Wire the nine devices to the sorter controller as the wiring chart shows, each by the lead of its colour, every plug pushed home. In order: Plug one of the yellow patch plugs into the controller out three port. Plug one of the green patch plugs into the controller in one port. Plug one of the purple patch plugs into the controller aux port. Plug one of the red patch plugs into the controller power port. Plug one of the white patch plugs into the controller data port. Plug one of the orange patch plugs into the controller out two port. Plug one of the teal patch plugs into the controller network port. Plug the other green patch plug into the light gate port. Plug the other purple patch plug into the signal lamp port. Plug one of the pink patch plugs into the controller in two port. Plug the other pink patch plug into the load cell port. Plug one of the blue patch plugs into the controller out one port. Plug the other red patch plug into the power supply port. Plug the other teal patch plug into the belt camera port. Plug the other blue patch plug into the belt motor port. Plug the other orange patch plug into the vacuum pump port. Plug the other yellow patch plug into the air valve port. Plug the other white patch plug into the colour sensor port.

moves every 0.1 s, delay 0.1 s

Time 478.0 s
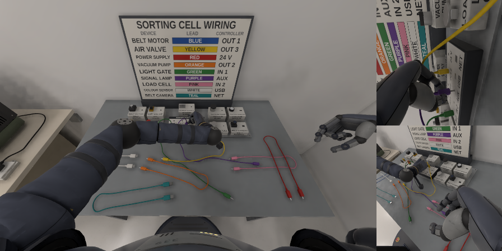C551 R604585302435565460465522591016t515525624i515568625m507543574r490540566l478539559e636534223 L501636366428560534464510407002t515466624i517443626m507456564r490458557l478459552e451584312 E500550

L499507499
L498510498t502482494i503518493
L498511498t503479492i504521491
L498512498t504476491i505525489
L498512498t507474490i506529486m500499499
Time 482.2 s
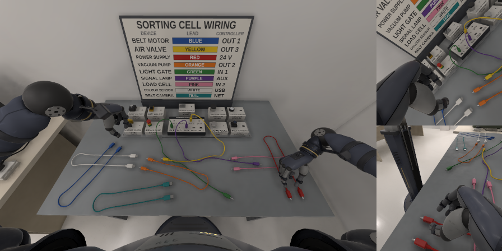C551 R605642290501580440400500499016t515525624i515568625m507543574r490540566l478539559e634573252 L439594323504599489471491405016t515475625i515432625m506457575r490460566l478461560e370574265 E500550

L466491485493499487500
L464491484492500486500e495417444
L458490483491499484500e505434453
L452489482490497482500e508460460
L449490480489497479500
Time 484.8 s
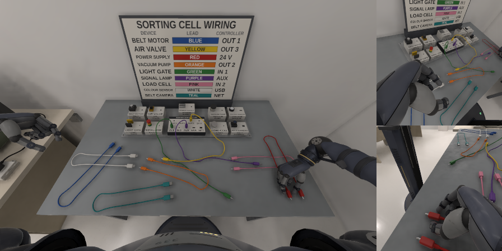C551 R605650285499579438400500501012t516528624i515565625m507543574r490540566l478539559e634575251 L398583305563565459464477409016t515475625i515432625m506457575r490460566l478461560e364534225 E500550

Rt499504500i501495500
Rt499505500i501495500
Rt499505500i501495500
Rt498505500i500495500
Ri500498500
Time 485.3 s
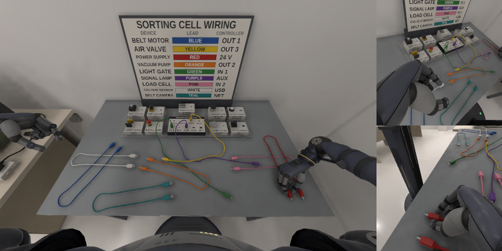C551 R605650285499579438400500501004t517533625i516559626m507544574r490540566l478539559e634575251 L398583305563565459464477409016t515475625i515432625m506457575r490460566l478461560e364534225 E500550

Rt499507498i501495498r500500499
Rt500513496i502489496m500500497r500500497l501500498
Rt500517493i502484493
Rt500516494i502485494m500500497r500500497l501501497
Rt500517494i503484494m500500497r500500497
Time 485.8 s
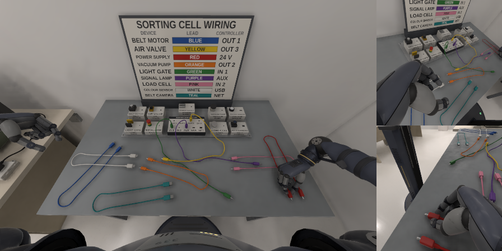C551 R605650285499579438400500501001t517535624i516557625m507544571r490540564l479539558e634575251 L398583304563565459464477409016t515475625i515432625m506457575r490460566l478461560e363534225 E500550

Rt499514496i502487496m500500497l501500498
Rt499509498i501492498m500500497r500500497l500500498
Rm500500497l500500498
Rt499511497i502490497m500500497r500501497l500500498
R500498500t499514495i502487495m500500497r500501497l500501498
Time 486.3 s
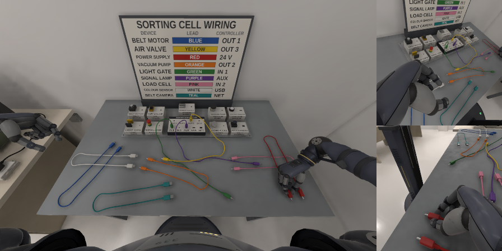C551 R605650285499579438400500501001t517534625i516558626m507544567r490540560l479540554e634575251 L398583305563565459464477409016t515475625i515432625m506457575r490460566l478461560e364534225 E500550

R499489501t500515495i503485495m500500497l500501498
R496477504t501512496i502488496r500501498l500501498
R490468511501500500500t500508498i501492498m500501498
R482464518504499501500t501508498i501492497r499502499l500501499
R474462525510496504500m500501500
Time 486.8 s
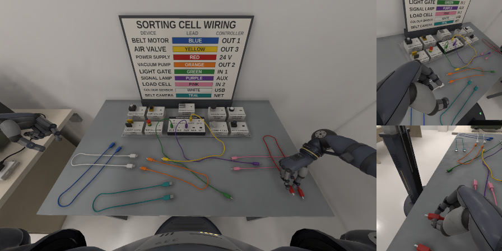C550 R601639289499580440400499501002t515535625i516558626m507545563r490541557l478541552e635571250 L398583305563565459464477409016t515475625i515432625m506457575r490460566l478461560e363534226 E500550

R468464531516494506500r500501500e500492508
R464469535520493507500
R461474537521493508500t501510497i501490497
R460479538521493509500t501512496i501488496
R460482539521493508500t502514495i502487495m500500499
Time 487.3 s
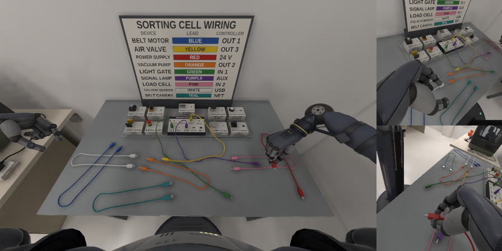C551 R582623308494595469401490487002t516534625i516558626m507545564r490543556l478542551e634570256 L398583305563565459464477409016t515475625i515432625m506457575r490460566l478461560e364534226 E500550

R460485540522493508500t502515495i502485494r499501499
R460488541522492508500t501513496i502487495
R459491540521492508500t501515495i502486495
R459493540521493508500t502516494i503484494
R459495541522493508500
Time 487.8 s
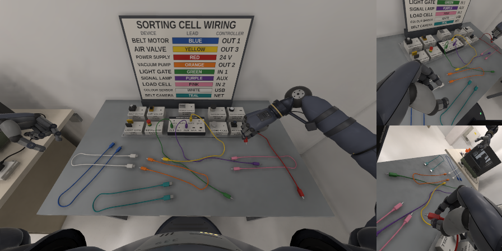C551 R560616332482598507407485467001t516535625i516557625m507545563r490543556l478542551e626578270 L398583304563565459464477409016t515475625i515432625m506457575r490460566l478461560e364534225 E500550

R459497541522493508500e477513526
R459500541521493508500
R460502542521493508500
R460505542521494507500
R460508541521494507500
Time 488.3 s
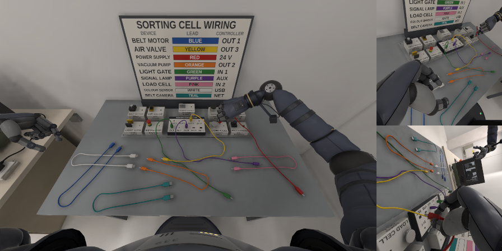C551 R536615357465584541415489449001t517535624i516557626m507545563r490543556l478542551e612587284 L398584304563566459464477409016t515475625i515432625m506457575r490460566l478461560e364534225 E500550

R460514540522493508500
R465521536521493508500
R478532524515495505500
R490538512509497503500e483515499
R497535503t501515495
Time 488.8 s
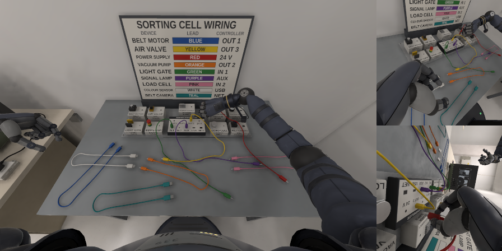C551 R518625376450562560422498437001t517535624i516557626m507545563r490543556l478542551e593596293 L398584304563565459464477409016t515475625i515432625m506457575r490460566l478461560e364534225 E500550

R501526500t500514496i502486495
R501513500t499509498i501491497
Rt499508498i501492498
Rm500500501r500499501
hold
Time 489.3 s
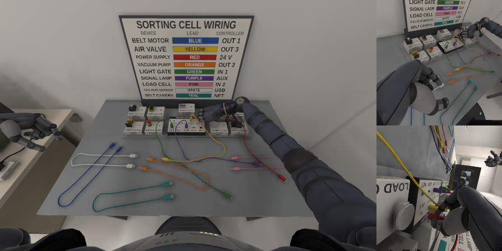C551 R518634376449560561423499437002t516535625i516558626m507545563r490543556l478542551e590600292 L398583304563565459464477409016t515475625i515432625m506457575r490460566l478461560e364534225 E500550

Rt500509497i501491497l501499501
hold
R500502500498500501500
R501504500496500503500
R501504500496500503500
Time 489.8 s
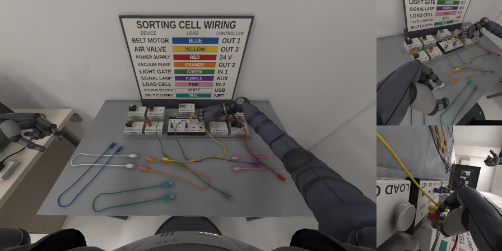C551 R518635376448561560422496437002t516535624i516558626m507545564r490542557l479541552e590600293 L398583304563565459464477409016t515475625i515432625m506457575r490460566l478461560e364534225 E500550

R500505500
R500504500
R500504500
R500503500
hold
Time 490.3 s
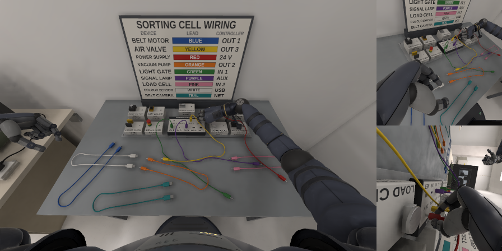C551 R518637376447561559423493437002t515535624i516558626m507545564r490542557l479541552e588601293 L398583305563565459464477409016t515475625i515432625m506457575r490460566l478461560e364534225 E500550

hold
hold
R500501501t501513496i502487495m500499501
R500504501t502519493i503481492
R501507501t503525491i505476490m499500500
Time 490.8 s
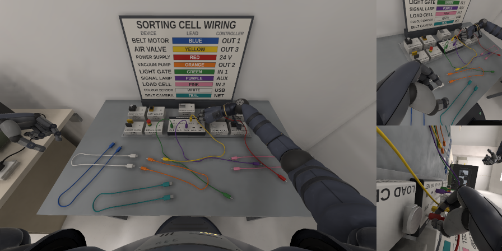C550 R518637377447561559423493437001t514535624i516558626m507545564r490542557l479541552e588601293 L398583305563565459464477409016t515475625i515432625m506457575r490460566l478461560e364534226 E500550

R502509502t504527489i505473488r500501499l500501499
R502510502t505530487i506470485m500501499
R502512502t505531485i507467482m500500499
R503513503
hold
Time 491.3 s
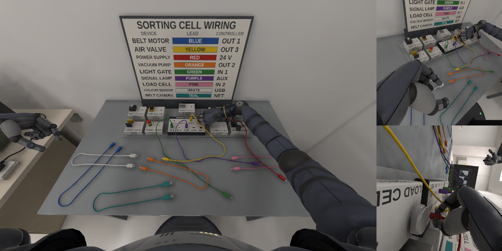C550 R518640377446561559423493437000t513537624i516559626m506545563r490543556l478542551e587602294 L398583305563566459464477409016t515475625i515432625m506457575r490460566l478461560e364534226 E500550

hold
R501505501
R500502500
R500501500
R500502500
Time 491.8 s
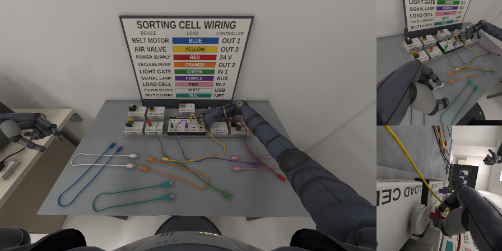C550 R518640377447561559423493437000t513538624i516559626m506545563r490543556l478542551e586602293 L398583305563565459464477409016t515475625i515432625m506457575r490460566l478461560e364534226 E500550

hold
hold
R500500500500500500500
hold
hold
hold
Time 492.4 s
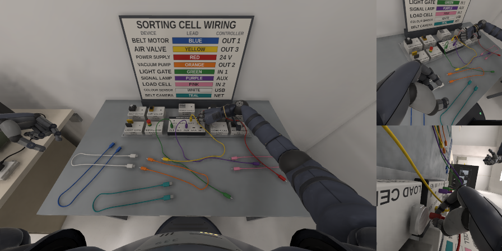C551 R518640377447561558423493437000t514537624i516558626m506545563r490543556l478542551e587602293 L398583304563565459464477409016t515475625i515432625m506457575r490460566l478461560e364534225 E500550

R500500500
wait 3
Ri507467483
Rt505527488i506471486m500500501l500500501
Rt503512495i503486494m500500502r500499502l501498503
Rt502496500i500502499m500500506r500499505l501499505
Rt501491501i499507500m500499509r500498508l500498504
Rt501491501i498508500l500499503
Ri499507500r500499504l500500502
Rt500498500i500502500m500500502r500500502l501500502
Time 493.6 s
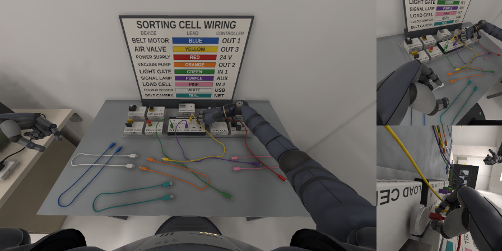C551 R518640377447561558423493437009t515530625i515564626m506544572r490541563l478540556e587602293 L398583304563565459464477409016t515475625i515432625m506457575r490460566l478461560e364534225 E500550

hold
R502496497i500499500r500499501l500500502
R506491493m500500501
R512483488l500500501
R516476483t500499500i500501500l501499501
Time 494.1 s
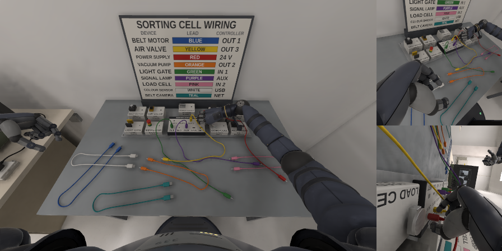C551 R520638375447561559423493437012t515528625i515566625m506544574r490540566l478540559e589602291 L398584304563565459464477409016t515475625i515432625m506457575r490460566l478461560e364534225 E500550

R520468479499501500500t500497500i500502500
R524460477497502501500
R527461475491505502500
R529467474484510502500i500501500e536482480
R531473474480514503500
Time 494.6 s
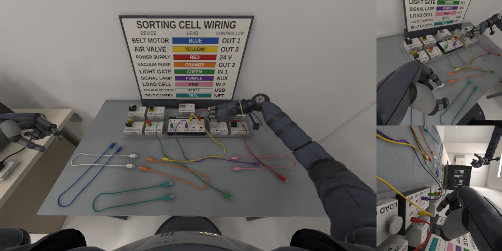C551 R531620364449564557420489441015t515525625i515567625m506544574r490540566l479539560e606598282 L398583304563565459464477409016t515475625i515432625m506457575r490460566l478461560e364534225 E500550

R531477474478515503500
R531479474478515503500
R531480475479515503500
R531482475478515503500
R532483476478515503500
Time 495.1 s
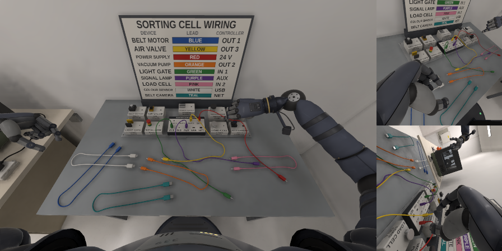C551 R549607348460582541409467475016t515525624i515568625m506544574r490540566l479539560e623586268 L398583304563565459464477409016t515475625i515432625m506457575r490460566l478461560e364534225 E500550

R532484476479516503500
R531485476479516503500e521466470
R530486476478515503500
R530487476478515503500
R530487477479515503500
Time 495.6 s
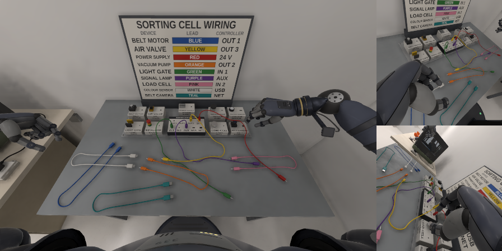C551 R566599334463591516410460519016t515525624i515568625m506544574r490540566l479539560e635570252 L398583305563565459464477409016t515475625i515432625m506457575r490460566l478461560e363534225 E500550

R530487478479515503500
R530488478479515503500
R530489478479515503500
R529490478478515503500
R528490479478515503500
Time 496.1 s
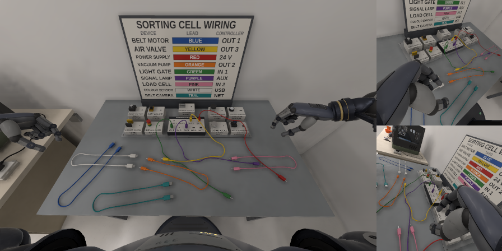C551 R582592320458590491424471558016t515525624i515568625m506544574r490540566l479539560e639546237 L398583304563565459464477409016t515475625i515432625m506457575r490460566l478461560e363534225 E500550

R527491480479515503500e495473484
R526492481479515503500e496483484
R525493482478515503500e497490485
R524494482478514502500e497492487
R520495485479514502500e498497490
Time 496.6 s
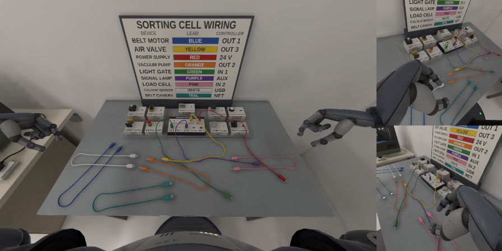C551 R597587308446578469447497585016t515525624i515568625m506544574r490540566l479539560e636532227 L398583305563565459464477409016t515475625i515432625m506457575r490460566l478461560e364534225 E500550

R515497489479515503500e499500493
R509499494484511502500e500501497
R504499498e500499500
hold
R500500500500500500500
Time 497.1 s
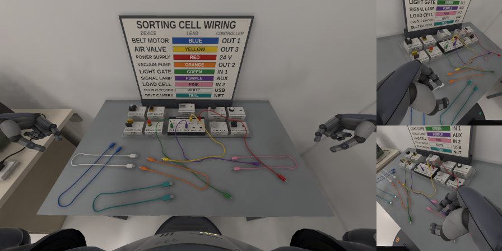C551 R603584302436565460466522591016t515525624i515568625m506544574r490540566l479539560e636531224 L398583305563565459464477409016t515475625i515432625m506457575r490460566l478461560e363534225 E500550

hold
R500503500e500503500 L500503500e500503500
R500509500e500510500 L500509500e500510500
R500517500e500517500 L500516500e500517500
R500523500e500521501 L500522500e500521500
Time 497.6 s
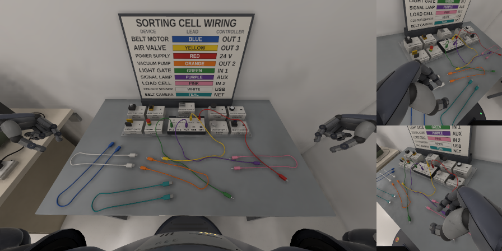C550 R603585302436565460466522591016t515525624i515568625m506544574r490540566l479539560e636530224 L398584305563565459464477409016t515475625i515432625m506457575r490460566l478461560e363533226 E500550

R500526500e500523501 L500527500e500523501
R500525500e500523501 L500526500e500523500
R500523500e500523500 L500523500e500522500
R500521500e500522500 L500521500e500522500
R500517500e500521499 L500517500e500521499
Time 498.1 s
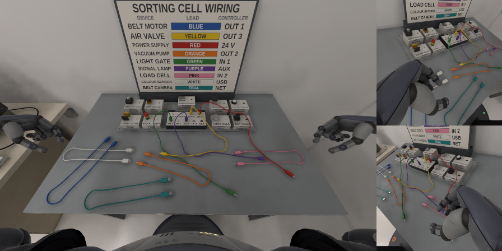C551 R603586302436565460466522591016t515525624i515568625m506544574r490540566l479539560e636530224 L398585305563565459464477409016t515475625i515432625m506457575r490460566l478461560e363533226 E500550

R500510500e500515499 L500510500e500516499
hold
hold
hold
hold
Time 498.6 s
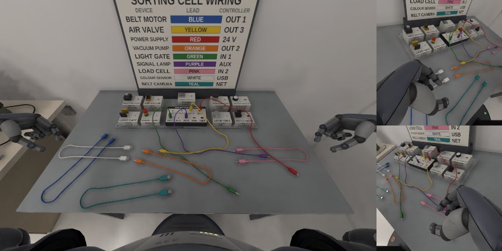C551 R603585302436565460466522591016t515525624i515568625m506544574r490540566l479539560e636531224 L398584305563565459464477409016t515475625i515432625m506457575r490460566l478461560e363535225 E500550

L500500500
L505504502503497501500t500502500i500498500
L515512506508491503500
L524522509511488504500
L530532512511487505500
L532540513510487505500
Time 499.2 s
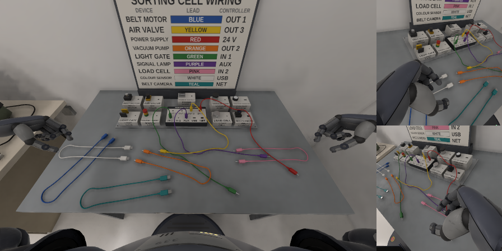C551 R603585302436565460466522591016t515525624i515568625m506544574r490540566l479539560e636531224 L404589308565571472475485404018t515477625i515430625m506457575r490460566l478461560e365532222 E500550

L532545512510488504500
L529546510508490503500
L525544507505494502500
L521538505503497501500
L515531503
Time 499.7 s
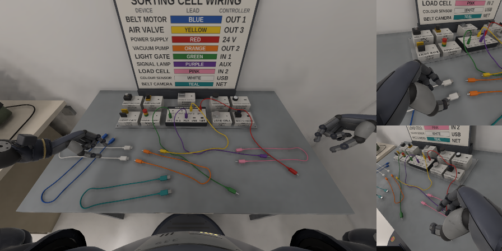C551 R603585302436565460466522591016t515525624i515568625m506544574r490540566l479539560e636531224 L420613314563578495493499400019t515477625i515430625m506457575r490460566l478461560e363537228 E500550

L509520501
L503508500
R500500499 L500502499
L500500499
hold
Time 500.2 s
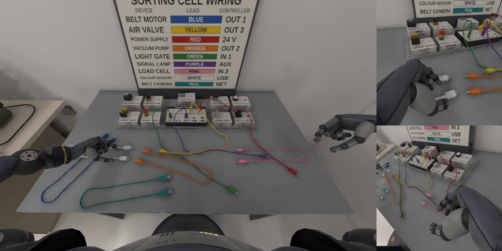C551 R603585302436565460466522591016t515525624i515568625m506544574r490540566l479539560e636531224 L425622315563578497495500400019t515477625i515430625m506457575r490460566l478461560e361543233 E500550

L503505500
L508513500
L511517500
L510515500500499501500
L507511499
